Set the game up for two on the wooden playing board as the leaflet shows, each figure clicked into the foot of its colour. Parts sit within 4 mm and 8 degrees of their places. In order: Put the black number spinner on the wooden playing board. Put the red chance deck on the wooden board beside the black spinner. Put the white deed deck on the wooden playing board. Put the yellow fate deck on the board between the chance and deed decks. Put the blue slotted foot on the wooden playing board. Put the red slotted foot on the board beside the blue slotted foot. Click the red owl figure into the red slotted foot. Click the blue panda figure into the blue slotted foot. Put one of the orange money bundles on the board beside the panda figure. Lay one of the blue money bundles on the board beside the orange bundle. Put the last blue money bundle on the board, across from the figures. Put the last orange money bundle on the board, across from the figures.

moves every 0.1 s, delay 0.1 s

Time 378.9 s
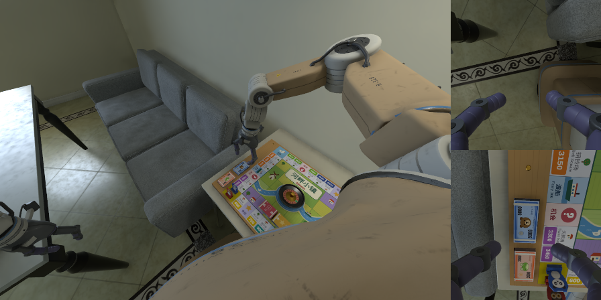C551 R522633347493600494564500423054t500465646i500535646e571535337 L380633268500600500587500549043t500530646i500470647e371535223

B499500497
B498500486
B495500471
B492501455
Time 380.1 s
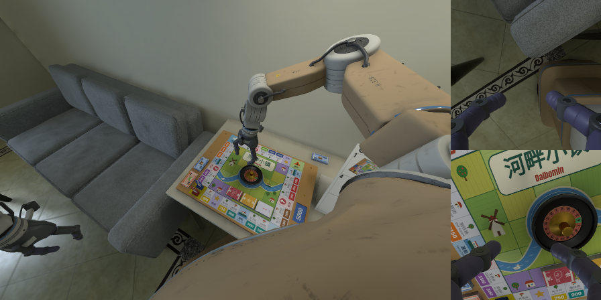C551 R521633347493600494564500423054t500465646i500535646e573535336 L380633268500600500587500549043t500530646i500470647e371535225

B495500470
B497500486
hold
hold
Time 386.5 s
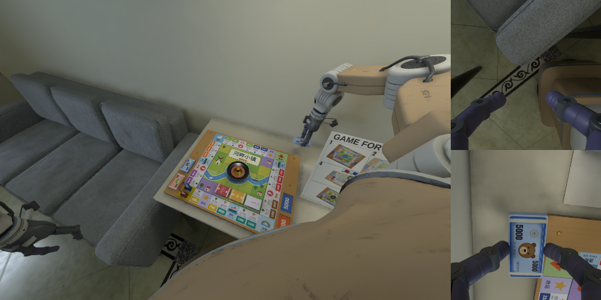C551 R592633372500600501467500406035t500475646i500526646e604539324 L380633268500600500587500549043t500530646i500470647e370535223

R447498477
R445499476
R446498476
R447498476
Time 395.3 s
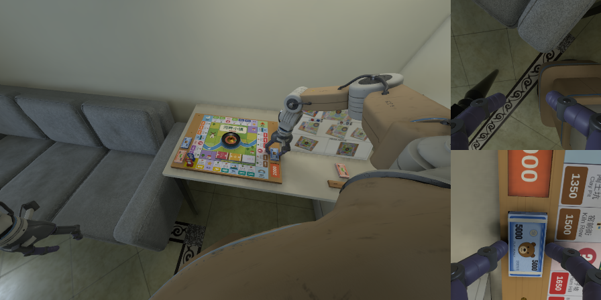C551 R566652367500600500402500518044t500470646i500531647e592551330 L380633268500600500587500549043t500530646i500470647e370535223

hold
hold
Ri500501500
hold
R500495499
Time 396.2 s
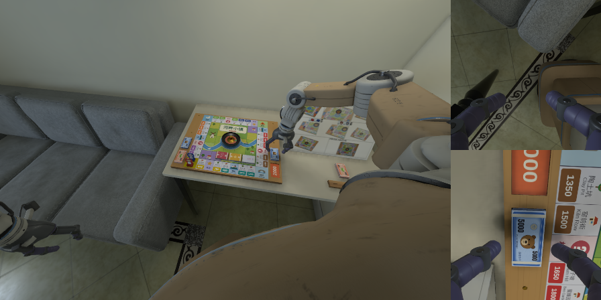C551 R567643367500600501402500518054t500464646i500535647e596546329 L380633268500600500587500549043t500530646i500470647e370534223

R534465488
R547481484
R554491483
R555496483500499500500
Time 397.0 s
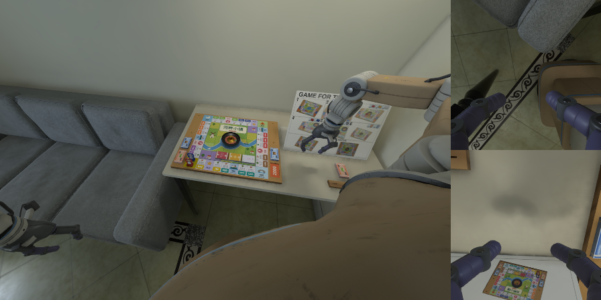C551 R607633355499600501401499517054t500464646i500535647e621540307 L380633268500600500587500549043t500530646i500470647e370535223

R554498482500499499500
R554499482
R555499482
R550505484500500500500
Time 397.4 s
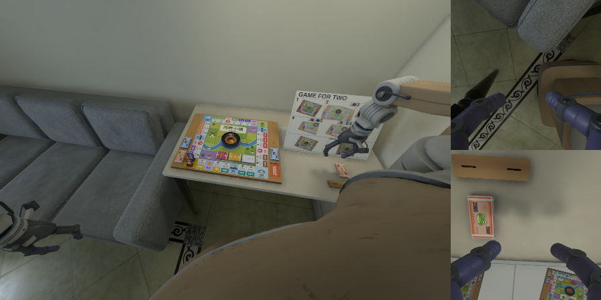C551 R629633348500600501401500516054t500464646i500535647e626539299 L380633268500600500587500549043t500530646i500470647e370535223

R543520486
R530531490
R515529494500499499500
R504519497
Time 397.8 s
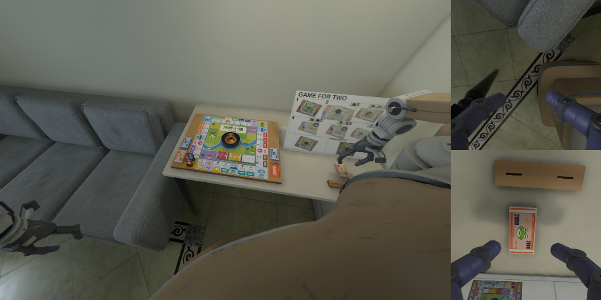C551 R643644343499600500401499515054t500464646i500535647e624541302 L380633268500600500587500549043t500530646i500470647e370535223

R499508499
R499501499
hold
hold
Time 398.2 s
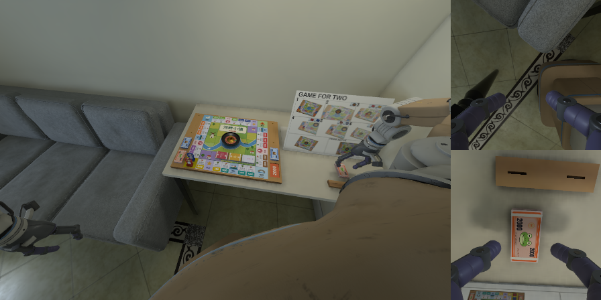C551 R643646343500600500401500515054t500464646i500535647e623542303 L380633268500600500587500549043t500530646i500470647e370535223

R500509500t500502500i500497500
R500519501500501500500t500506499i500492499
R500520500t500503500i500496500
R500514499t500499500i500501500
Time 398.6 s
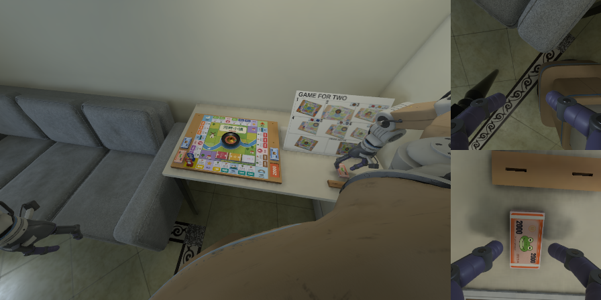C551 R643653344500600500401500516045t500468646i500530646e621545306 L380633268500600500587500549043t500530646i500470647e370535223

R500507498t500498500
R499501499
hold
hold
hold
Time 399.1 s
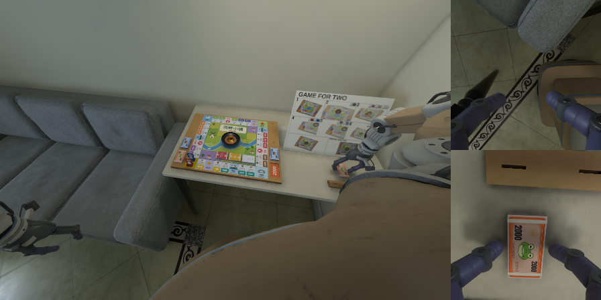C551 R643655344500600500401500516050t500467646i500533646e620546307 L380633268500600500587500549043t500530646i500470647e370535223

Rt500504500i500495500
hold
Rt500505500
Rt500504500i500495500
Rt500504500i500495500
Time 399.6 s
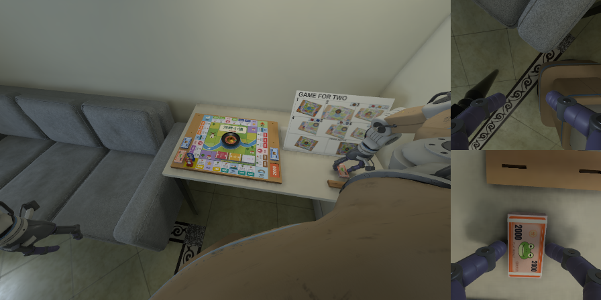C551 R643655344500600500401500516039t500472646i500528646e620546307 L380633268500600500587500549043t500530646i500470647e370535223

Rt500504500
Rt500502499i500496499
Rt500506498i500490497
Rt500510497i500484495
Rt500511497
R500497499t500511497i500484495
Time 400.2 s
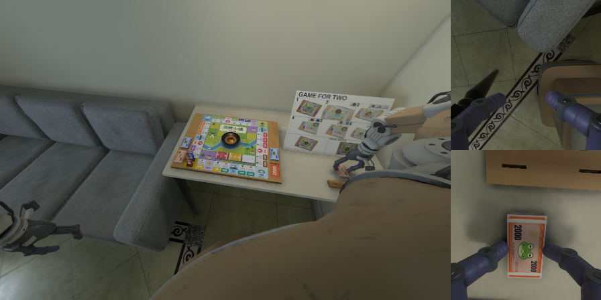C551 R643655344500600500401500516035t500473646i500525646e620546307 L380633268500600500587500549043t500530646i500470647e370535223

R500489499t500511497
R499479499
R496464498
R492454498
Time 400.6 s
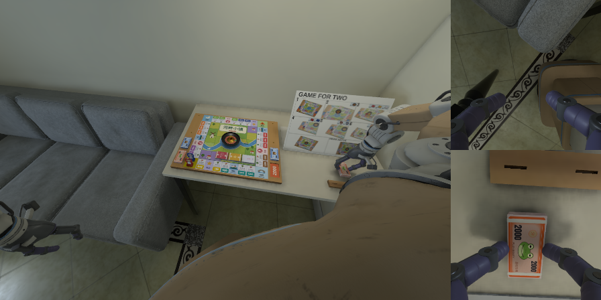C551 R643649344500600500401500516035t500474646i500525646e623542303 L380633268500600500587500549043t500530646i500470647e370535223

R479456498
R464465498
R453480498500500500500
R447491499
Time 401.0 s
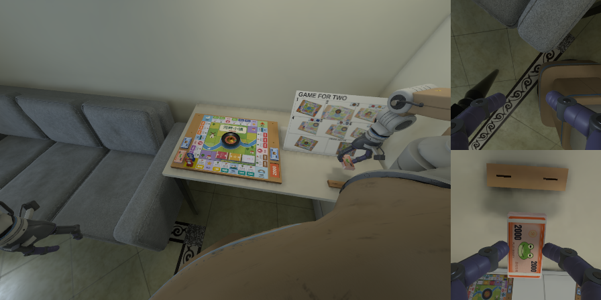C551 R633634344500600501401500516035t500474646i500525646e627538296 L380633268500600500587500549043t500530646i500470647e370535223

R446498499
R445499498
R445498498
R444498498500501501500
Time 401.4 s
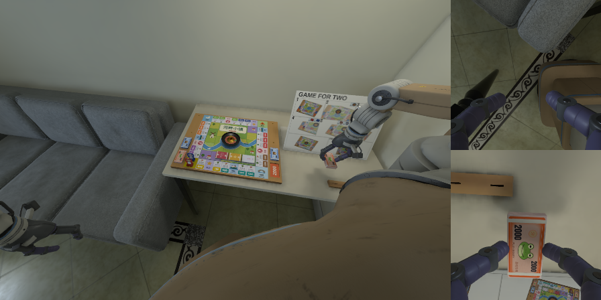C551 R611633344501600501401500516035t500474646i500525646e626539299 L380633268500600500587500549043t500530646i500470647e370535223

R445498498
R445499498
R445499498
R446499498
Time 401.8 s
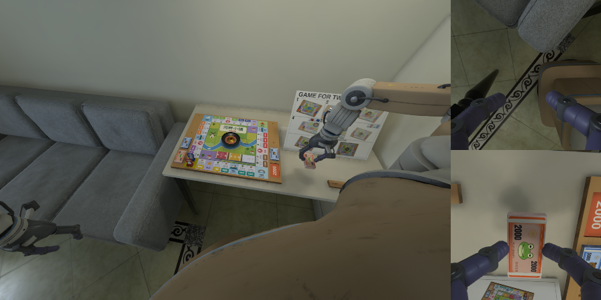C551 R588633344500600501401500517035t500474646i500525646e619541309 L380633268500600500587500549043t500530646i500470647e370535223

R447501498e470505533
R449507498e467505532
R460521499500501500500
R471535498
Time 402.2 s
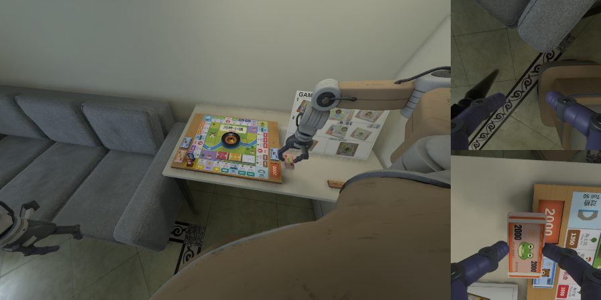C551 R567635344500600501401500517035t500474646i500525646e607544322 L380633268500600500587500549043t500530646i500470647e370535223

R486535498
R496525498
R500513499
hold
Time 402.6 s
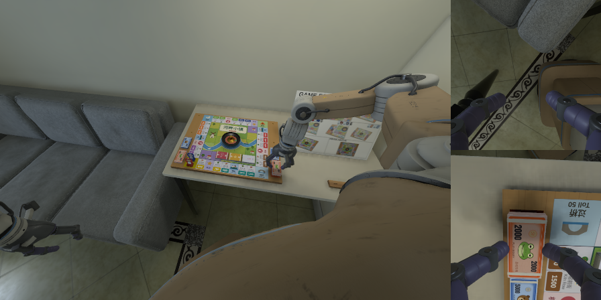C551 R561649343501600500402500518035t500474646i500525646e602549325 L380633268500600500587500549043t500530646i500470647e370534223

hold
hold
R501499499
R501501500
R501503500
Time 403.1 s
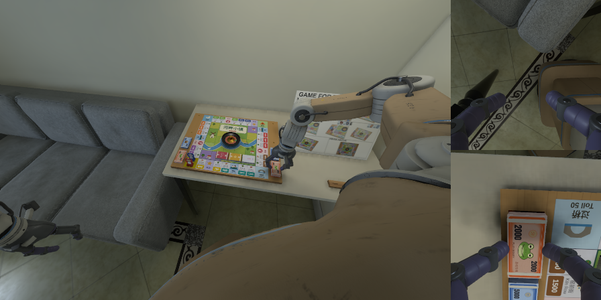C551 R561649344500600501402500517035t500474646i500525646e602549325 L380633268500600500587500549043t500530646i500470647e370535223

R500503499
R500503499
R500502499
R500501499
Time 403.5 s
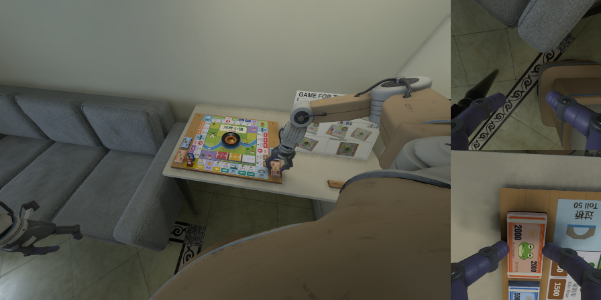C551 R562651344500600500402500518035t500474646i500525646e601550325 L380633268500600500587500549043t500530646i500470647e370534223

hold
hold
hold
Rt500506499i500492498 L500490499
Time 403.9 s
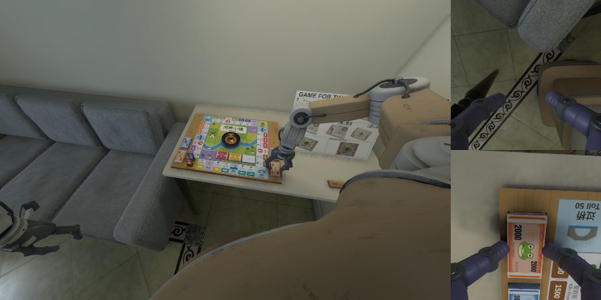C551 R561652344500600501402500518035t500474646i500525646e601550325 L380633268500600500587500549043t500530646i500470647e370535223

Rt500499500i500499500 L500481499
Rt500498500i500502500 L500473499
R500497499t500496500i500504500 L501471498
R500490499t500490500i500511500 L500479499
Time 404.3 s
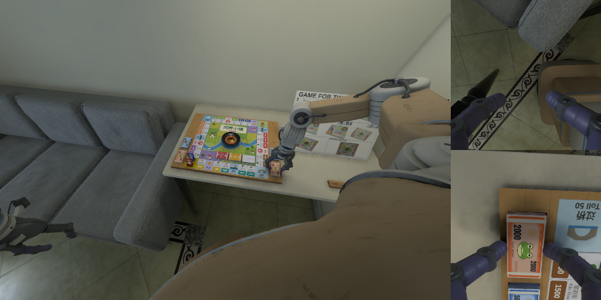C551 R561651344500600501402500518040t500471646i500527646e601550325 L380624268500600500587500549043t500530646i500470647e370530221

R500480499t500485500i500516500 L500491499
R500470499t500489500
R500462499
R500458499i500503500
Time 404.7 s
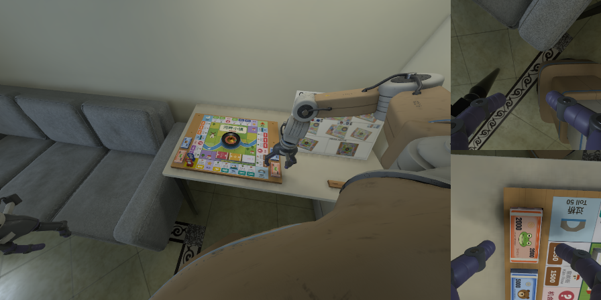C551 R561641344500600501402500518068t500457646i500542646e604546324 L380622268500600500587500549043t500530646i500470647e370528221

R500458499
R500459498e503480500
R500460499e501478500
R500474499e499485501
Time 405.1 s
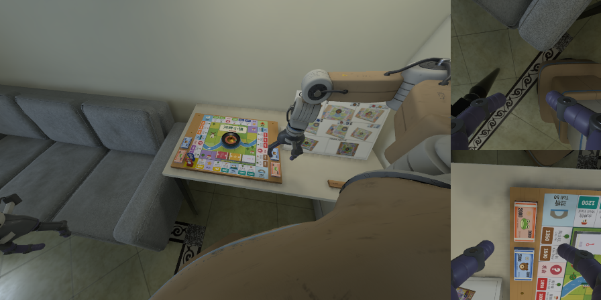C551 R561624344500600501402500517069t500457646i500543646e607538322 L380621268500600500587500549043t500530646i500470647e370528221

R500489499
hold
hold
hold
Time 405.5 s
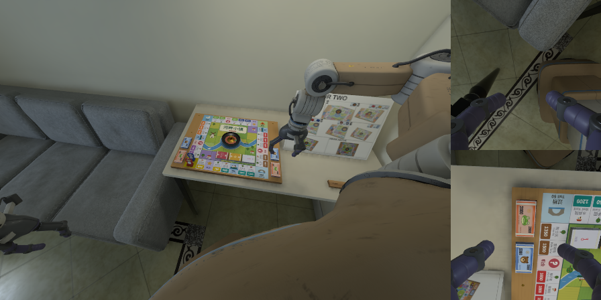C551 R561622344500600501402500518069t500457646i500543646e607537322 L380622268500600500587500549043t500530646i500470647e370529221

hold
L500499498
hold
hold
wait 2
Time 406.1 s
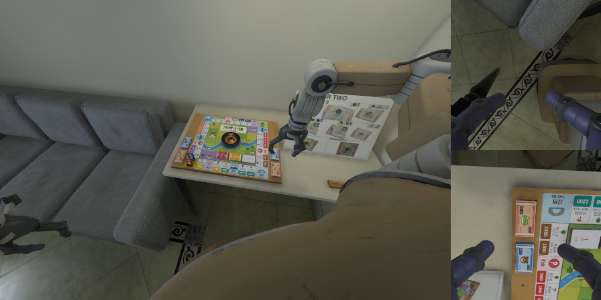C551 R561622344500600501402500518069t500457646i500543646e607537322 L380622268500600500587500549043t500530646i500470647e370529221

hold
hold
hold
hold
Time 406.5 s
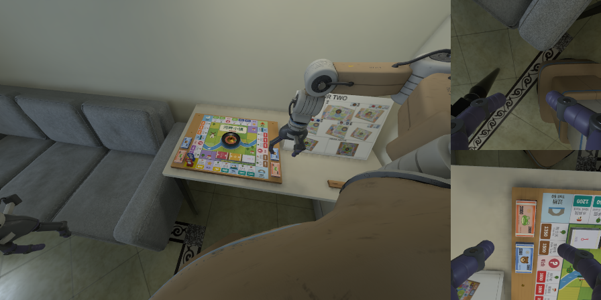C551 R561622344500600501402500518069t500457646i500543646e607537322 L380622268500600500587500549043t500530646i500470647e370529220

hold
hold
hold
hold
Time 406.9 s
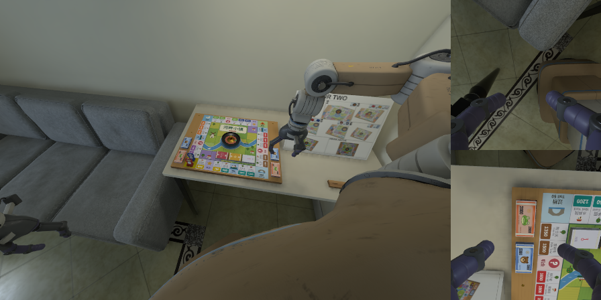C551 R561622344500600501402500518069t500457646i500543646e607537322 L380622268500600500587500549043t500530646i500470647e370529220

done
